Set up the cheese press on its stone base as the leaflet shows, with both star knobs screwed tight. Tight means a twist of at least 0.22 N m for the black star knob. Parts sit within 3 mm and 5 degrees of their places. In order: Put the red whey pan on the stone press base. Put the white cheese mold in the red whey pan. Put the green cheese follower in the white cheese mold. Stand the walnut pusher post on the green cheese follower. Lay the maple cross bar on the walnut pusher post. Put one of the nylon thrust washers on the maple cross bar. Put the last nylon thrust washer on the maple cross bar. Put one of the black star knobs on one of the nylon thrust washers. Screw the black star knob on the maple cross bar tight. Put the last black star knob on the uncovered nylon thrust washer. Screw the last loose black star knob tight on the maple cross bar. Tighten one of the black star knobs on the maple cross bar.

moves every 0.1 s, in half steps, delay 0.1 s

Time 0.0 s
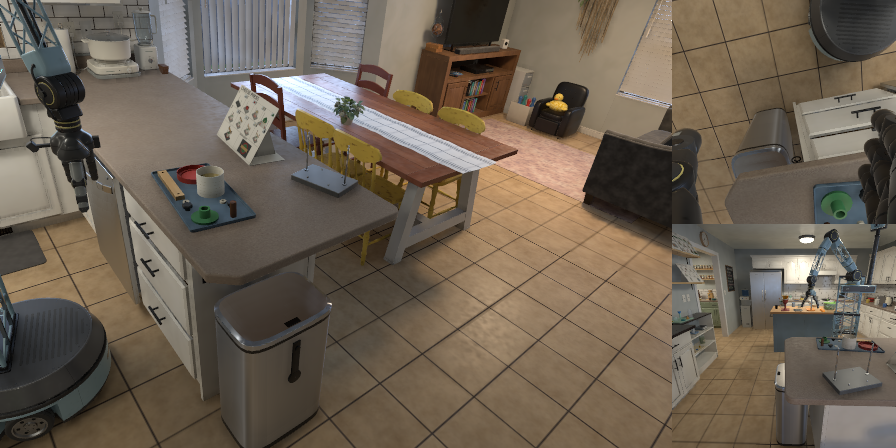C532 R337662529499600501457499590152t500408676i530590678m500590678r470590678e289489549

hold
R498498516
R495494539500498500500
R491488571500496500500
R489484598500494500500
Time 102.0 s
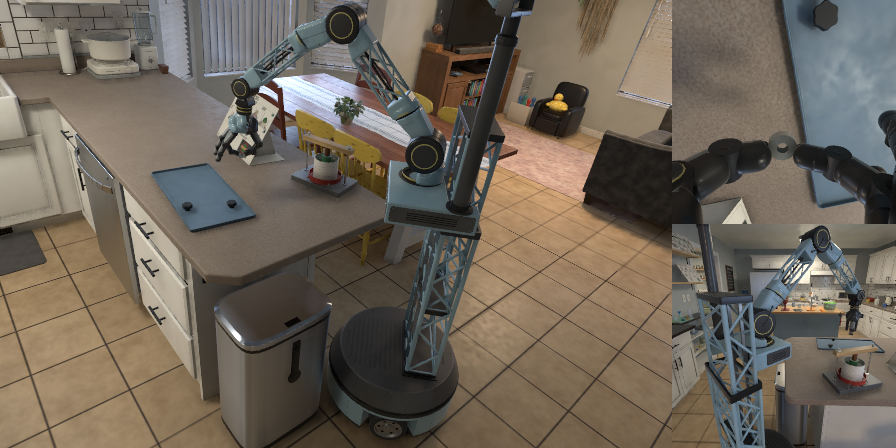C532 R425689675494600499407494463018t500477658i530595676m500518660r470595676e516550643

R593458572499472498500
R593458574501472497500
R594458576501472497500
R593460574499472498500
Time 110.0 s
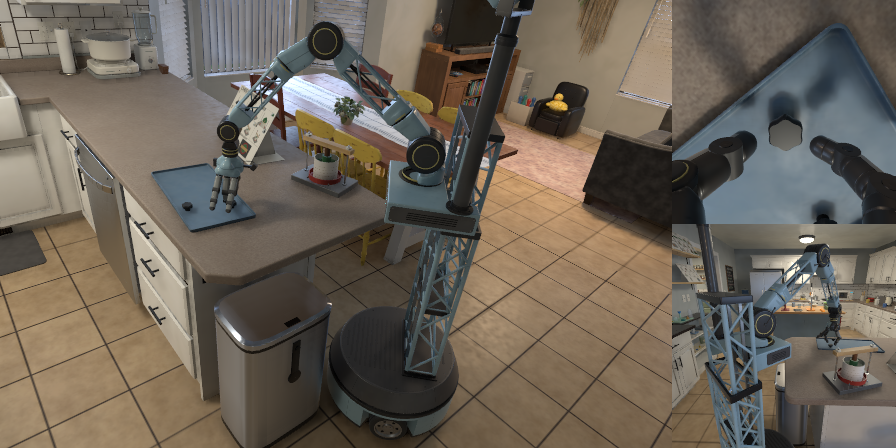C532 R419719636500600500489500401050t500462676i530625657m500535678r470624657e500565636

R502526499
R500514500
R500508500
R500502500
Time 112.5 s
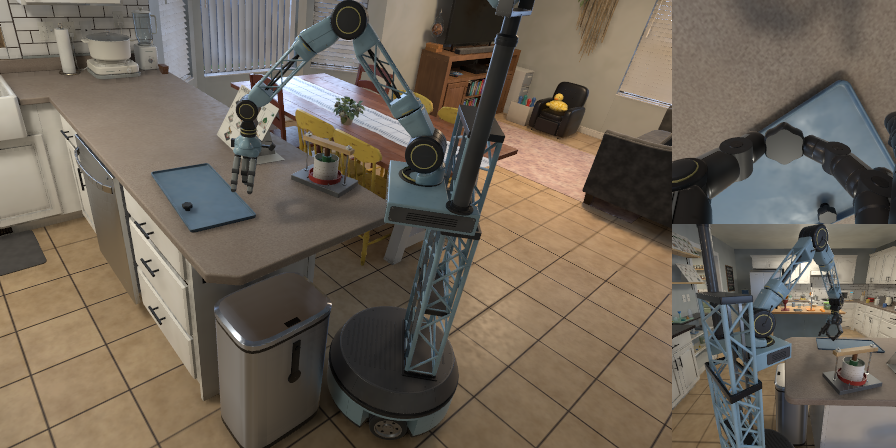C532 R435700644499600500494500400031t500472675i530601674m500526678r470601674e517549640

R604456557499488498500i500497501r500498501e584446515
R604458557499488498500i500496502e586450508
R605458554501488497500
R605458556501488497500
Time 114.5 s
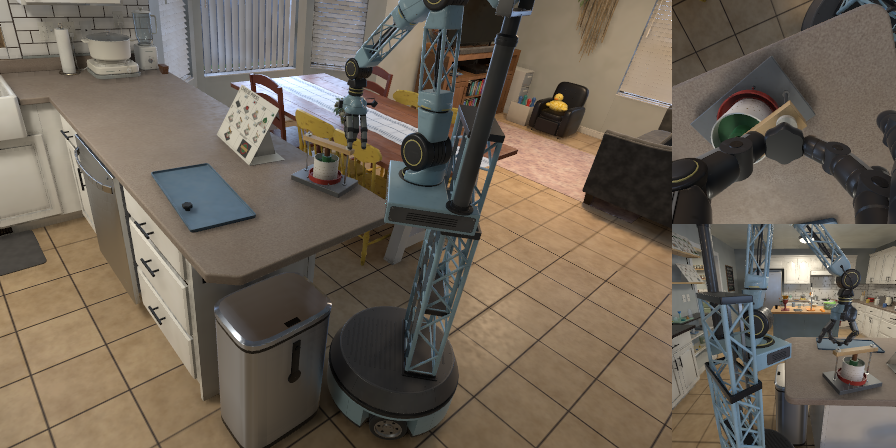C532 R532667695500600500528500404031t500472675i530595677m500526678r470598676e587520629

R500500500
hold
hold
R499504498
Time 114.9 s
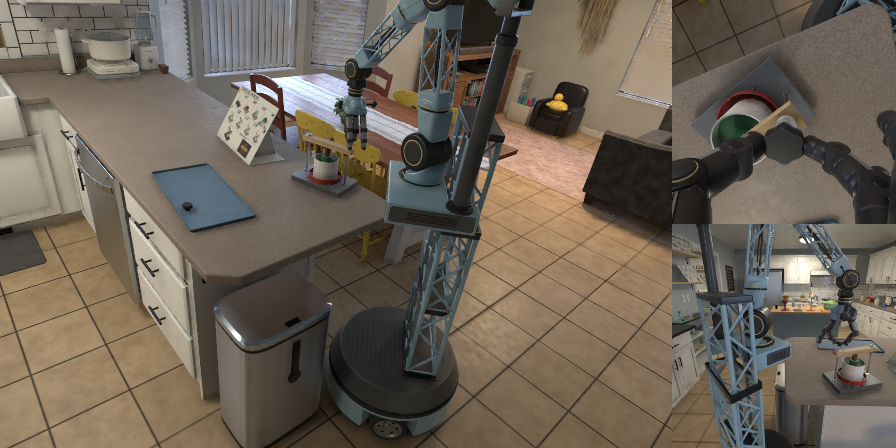C532 R532667695500600500528500404031t500472675i530595677m500526678r470598676e587520629

R499508498
R498514496
R498518496
R499516498
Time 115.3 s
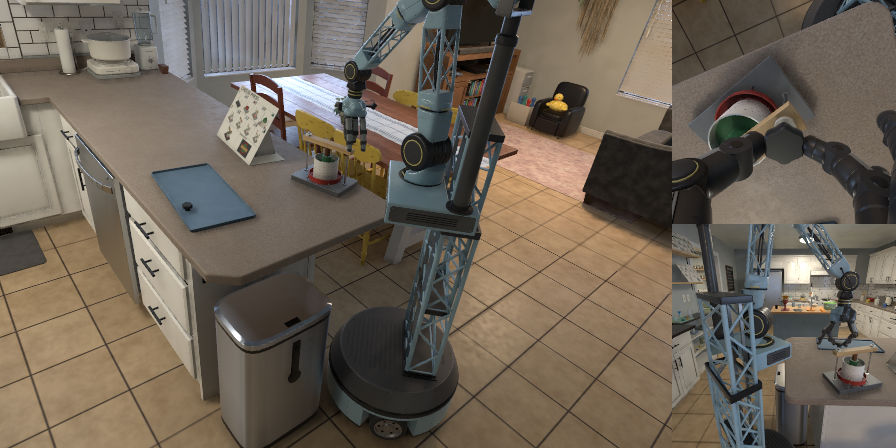C532 R532670694500600500528500404031t500472675i530595677m500526678r470598676e586520630

R500510500
R502506499500508500500
R501502502500518500500
R501500502500532500500
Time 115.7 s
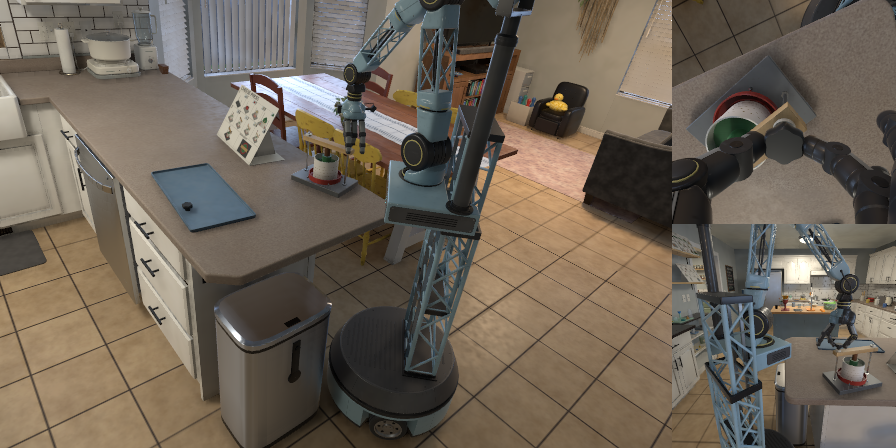C532 R532672694500600500524500403031t500472675i530595677m500526677r470598676e585520632

R501500502500548500500
R501500502500566500500
R501500502501578502500
R500500500501580502500
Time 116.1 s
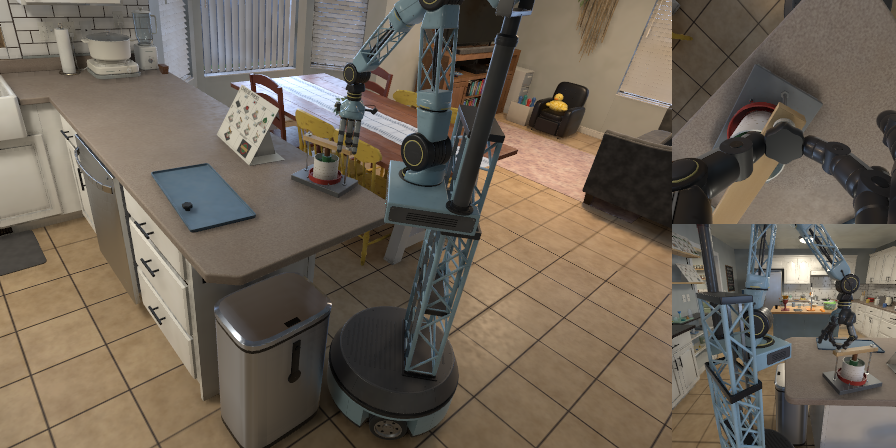C532 R531672695500600500483500402031t500472675i530595677m500526677r470598676e584520632

R500500500498580501500
R500500500498582501500
R500500500500582500500
R500500500500580500500
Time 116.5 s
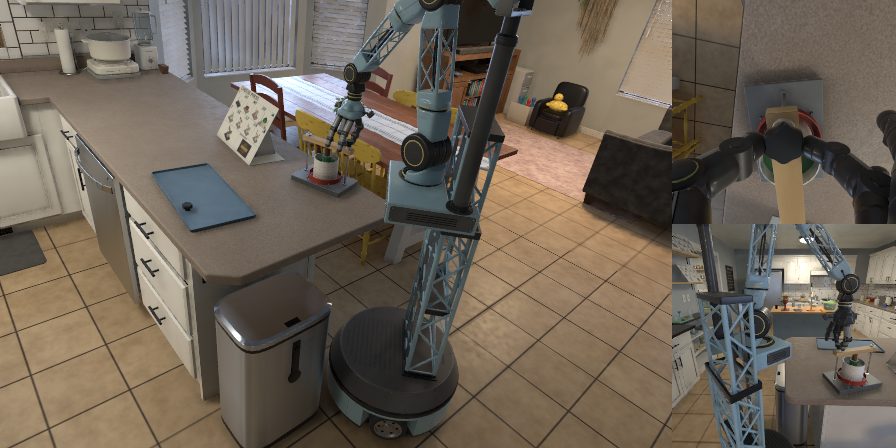C532 R532672695500600500428500430031t500471675i530595677m500525677r470598676e584520632

R499502498501580502500
R499500498501582502500
R499500498498582501500
R497502499498580501500
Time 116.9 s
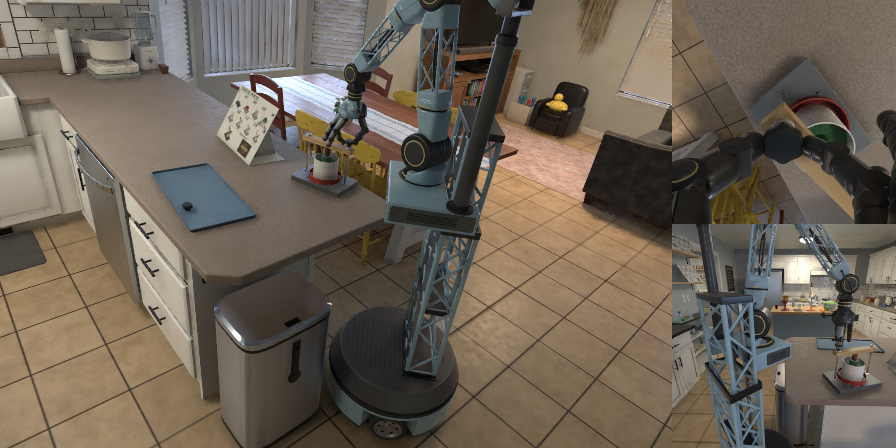C532 R532672695500600501401500485031t500471675i530595677m500525677r470598676e584520632

R497500499499580503500
R499500498501580502500
R497502499500582500500
R497502499499582503500
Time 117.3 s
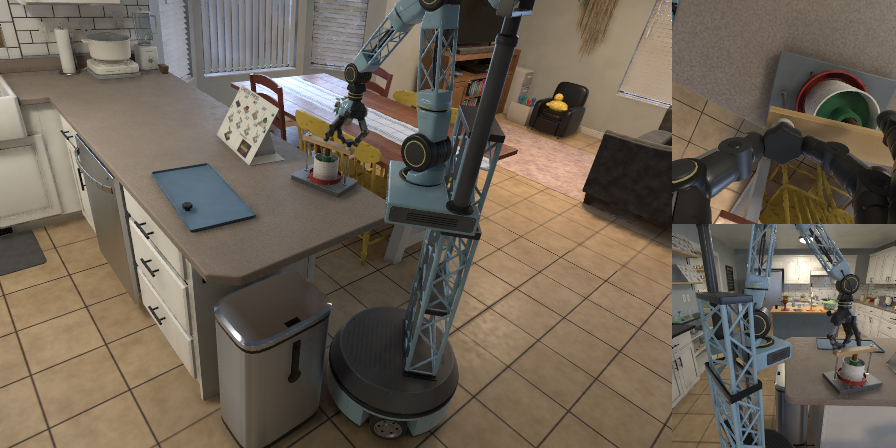C532 R533672696500600500411500545031t500470675i530595677m500524677r470598676e584520632

R497500499499580503500
R495500498501580502500
R495502498500582500500
R496500500501582502500
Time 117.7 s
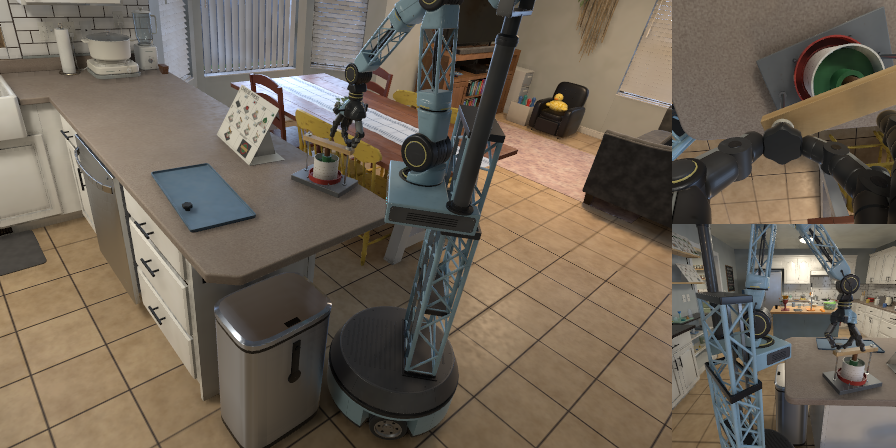C532 R533672695500600500453500589031t500470675i530595677m500524677r470598676e584520632

R494500500501580502500
R494500500501580502500
R494502500501582502500
R494502500501582502500
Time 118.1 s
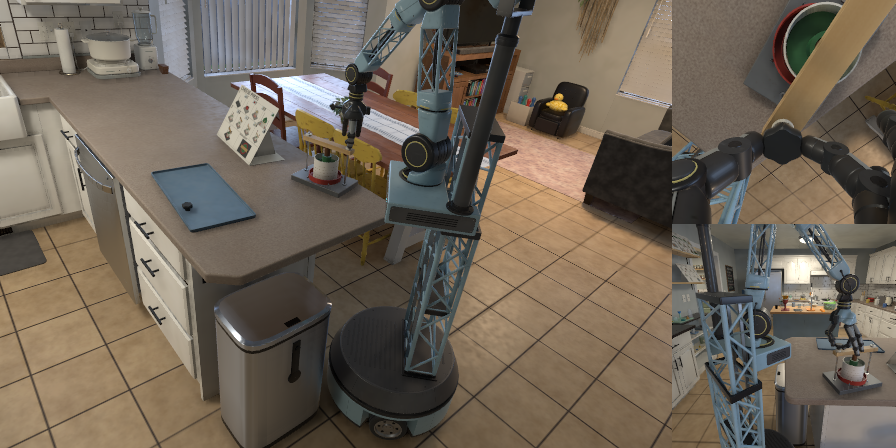C532 R533672695500600500514500599031t500470675i530595677m500524677r470598676e584520632

R494500502501580502500
R493500503500580500500
R493500503500580500500
R493502503501580502500
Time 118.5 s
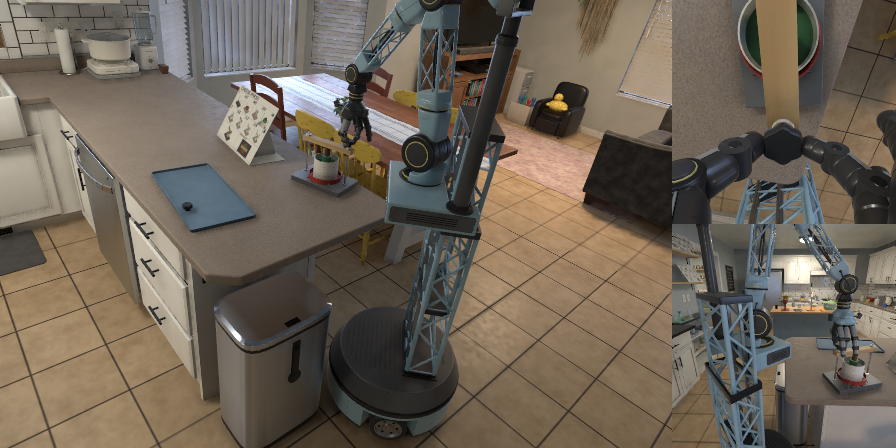C532 R533672694500600500563500578031t500470675i530595677m500525677r470598676e584520631

R495500504501582502500
R495500504501582502500
R495502504501580502500
R496500506500580500500
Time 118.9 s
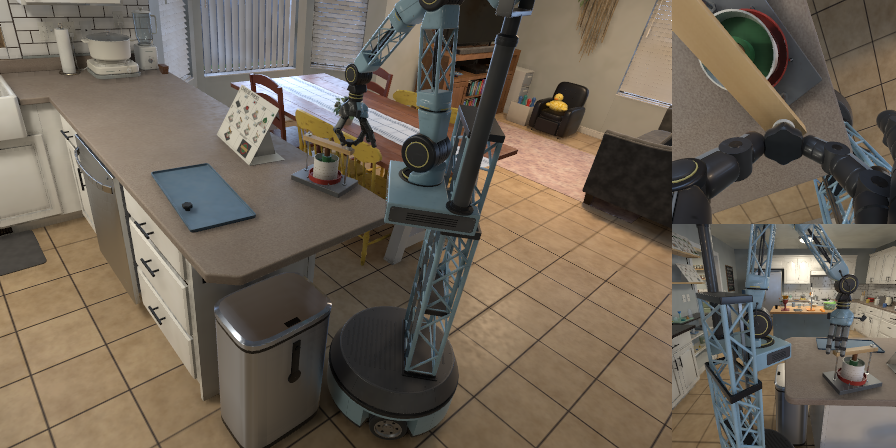C532 R533672694500600500598500519031t500471675i530595677m500525677r470598676e584520631

R496500506500580500500
R496502506501572502500
R498500505501560502500
R500500504500538500500
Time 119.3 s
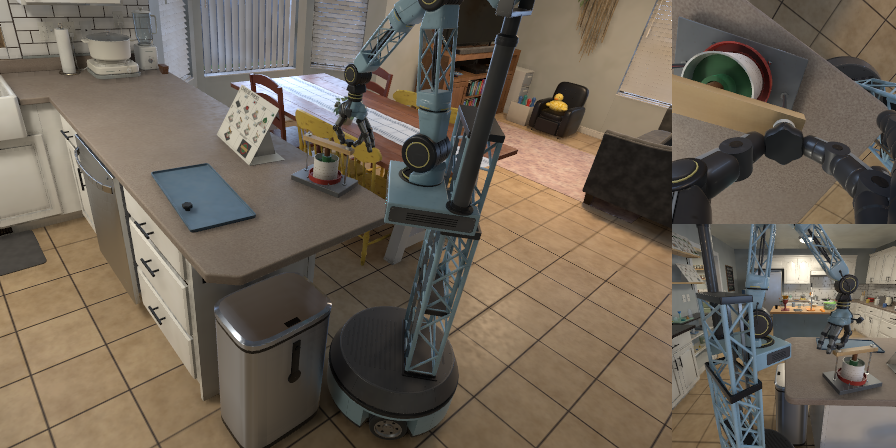C532 R532672694500600500593500463031t500471675i530595677m500525677r470598676e583520631

hold
hold
R500500500500500500500
hold
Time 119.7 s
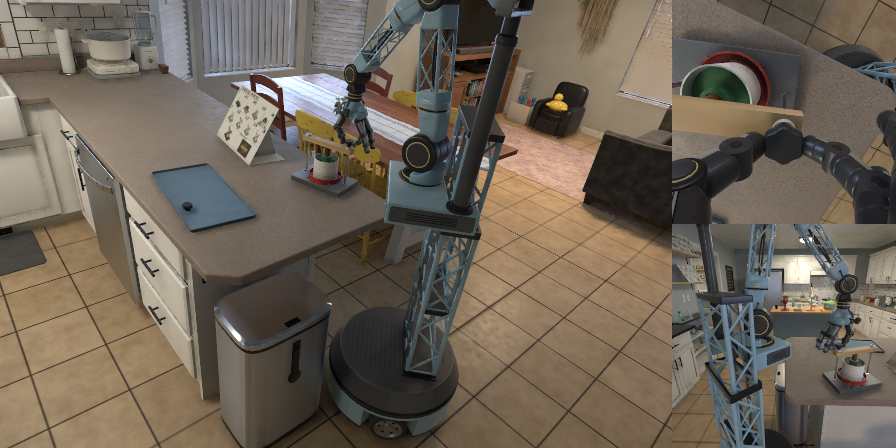C532 R532672694500600500588500452031t500471675i530595677m500525677r470598676e583520631

R501500502
hold
R500500500500500500500
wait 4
R502500504500496500500t500507498m500489497
R500500504501492502500t500501500m500499500
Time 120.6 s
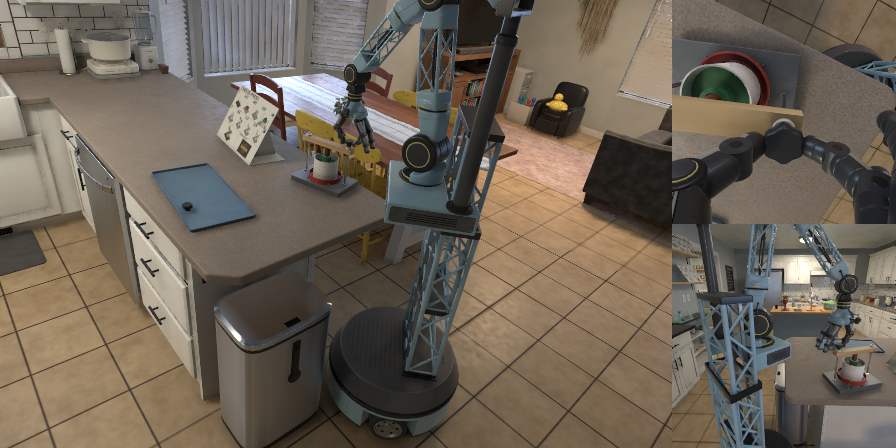C532 R532672694501600500588499452031t500471675i530595677m500525677r470598676e583520631

R500500504501486502500t500499500m500501500
R502498504500476500500
R502500504502454499500t500499500
R499500503502430499500t500499500m500500499
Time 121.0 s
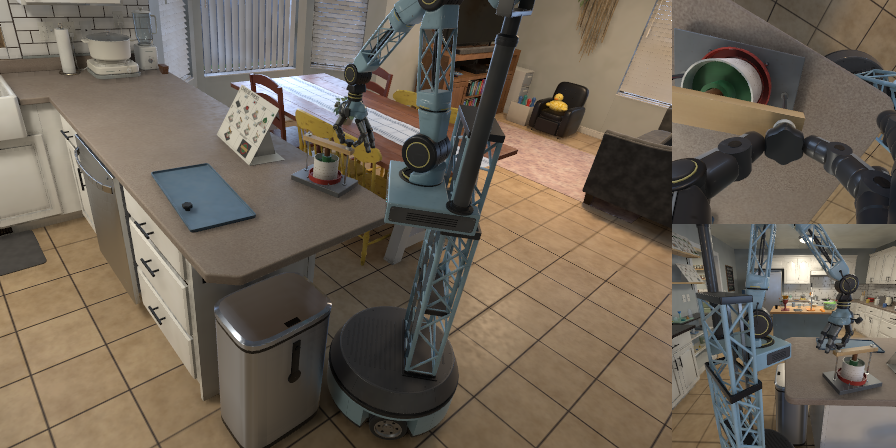C532 R532672694500600500593500462035t500470676i530595677m500528678r470598676e583520631

R500498500500420500500t500495500m500503500
R498500501500420500500i500515492m500505500r500513492
R501500502500420500500i500522487m500505500r500516490
R500500500500420500500i500522486r500516490
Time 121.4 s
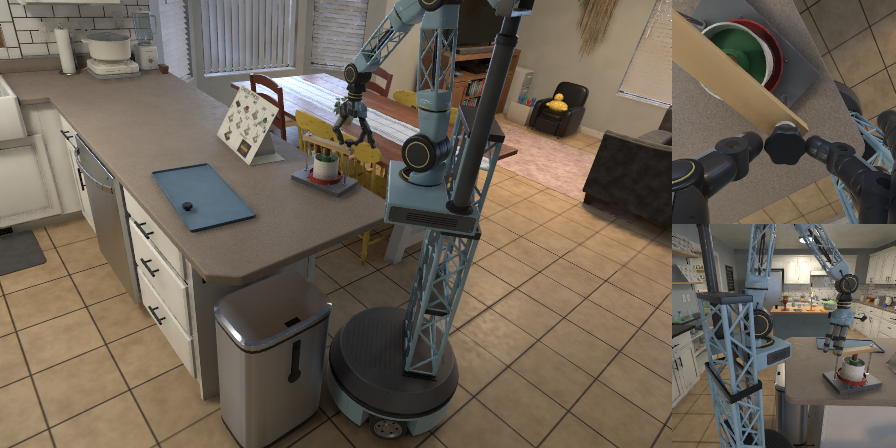C532 R532672694500600500599500510039t500467676i530595676m500530678r470598675e583520631

R500500500502420499500t500499500i500514490m500501500r500515489
R500500500502420499500i500510492r500512491
R500500500500420500500r500508493
R498500501499420498500
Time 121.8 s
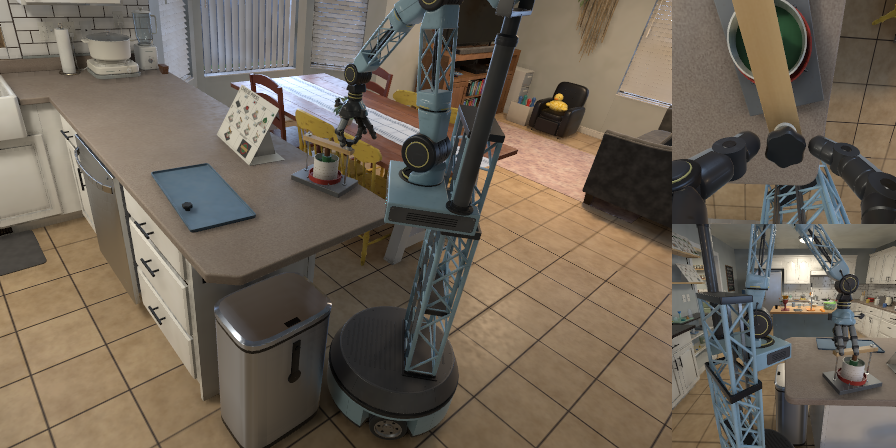C532 R532672694500600500575500566046t500465676i530619662m500534678r470618662e584520631

R500500500499420498500i500502498r500502498
R500500500500420500500
R500500500500420500500
R500500500502420499500
